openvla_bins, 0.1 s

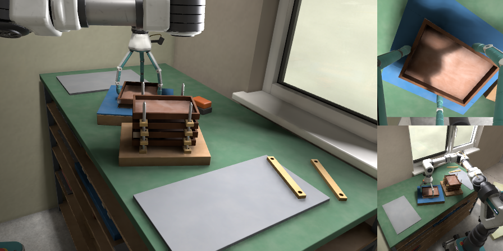R -178 -137 1178, -7 89 45, 4 46 -89, 141, tips 0 -72 201, 69 39 200, -70 39 200. Base. Camera 1290, 8 -89 -44

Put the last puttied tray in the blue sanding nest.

128 131 130 129 128 128 184 128 128 128 128 128 128 128 128 128 128 128 128
